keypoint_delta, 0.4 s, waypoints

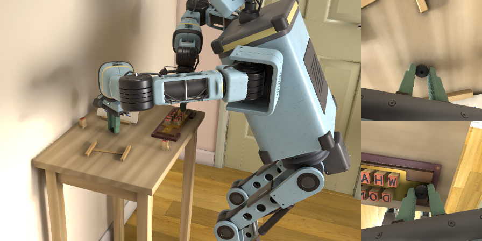R 49 824 1693, 0 100 1, -5 -1 100, 23. L -201 843 1525, -1 100 0, -69 -1 72, 23. Base. Camera 863, 2 46 89, 100 -5 0

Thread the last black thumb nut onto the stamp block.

R499503500499500503500500495 L513446497496499501490502508 B500500500
